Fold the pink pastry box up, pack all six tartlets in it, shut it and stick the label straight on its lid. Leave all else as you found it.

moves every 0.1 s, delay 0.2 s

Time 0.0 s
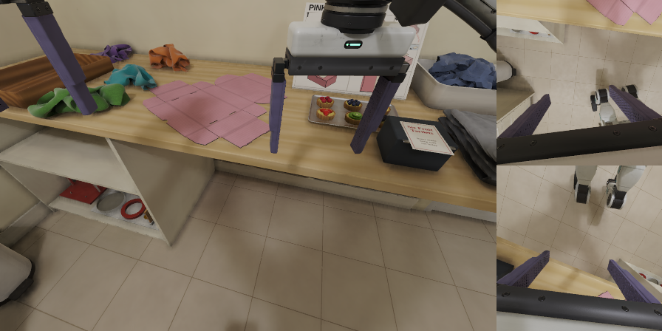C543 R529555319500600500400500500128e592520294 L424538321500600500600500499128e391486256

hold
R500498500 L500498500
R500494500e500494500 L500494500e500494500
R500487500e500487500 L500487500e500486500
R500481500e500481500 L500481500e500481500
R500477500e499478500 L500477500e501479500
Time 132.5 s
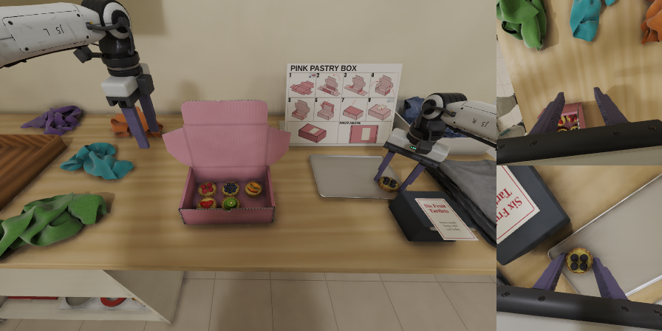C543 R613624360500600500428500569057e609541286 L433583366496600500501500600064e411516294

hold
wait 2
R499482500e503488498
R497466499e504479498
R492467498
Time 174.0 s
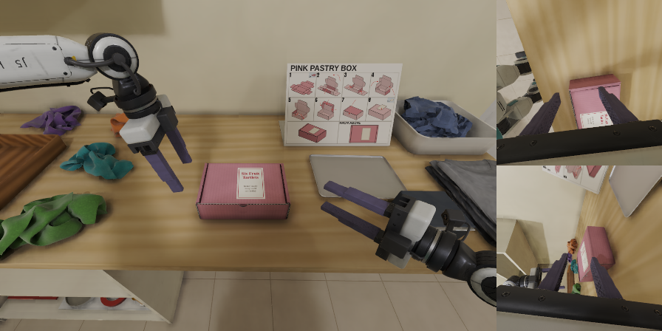C543 R545593325433520571508598481050e638542233 L459589337520598501500499600084e393516283

hold
L500500500
hold
hold
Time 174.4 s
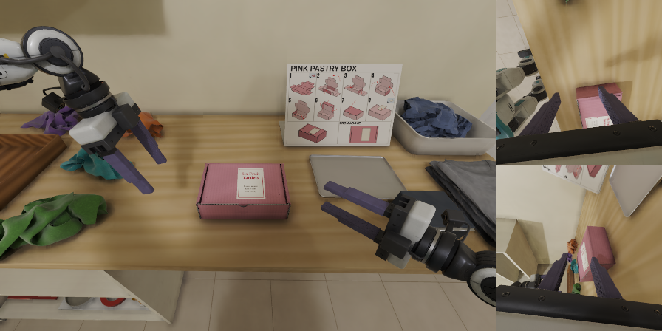C543 R545593325433520571508598481050e638542233 L447587334526597500501500600084e383519275

hold
hold
hold
hold
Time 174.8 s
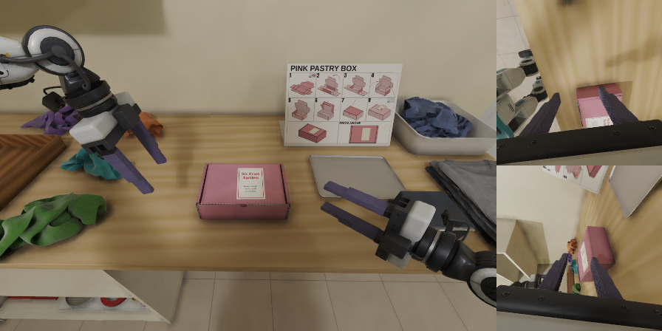C543 R545593325433520571508598481050e638542233 L447587334526597500500500600084e383519275

hold
hold
hold
hold
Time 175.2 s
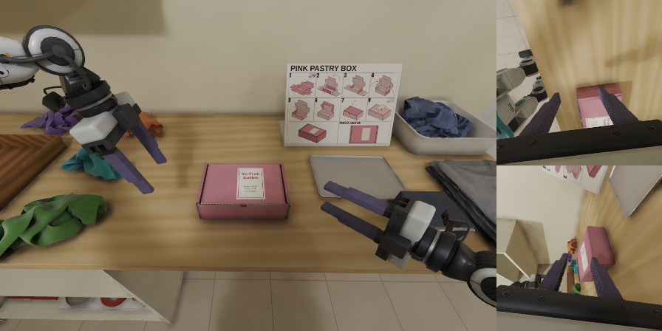C543 R545593325433520571508598481050e638542233 L447587334525597500500500600084e383519275

hold
hold
hold
hold
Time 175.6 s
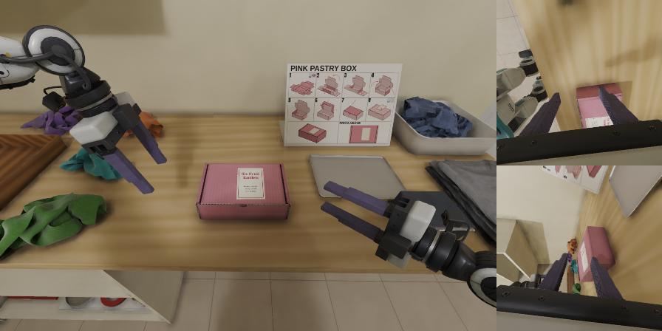C543 R545593325433520571508598481050e638542233 L447587334525597500500500600084e383519275

done
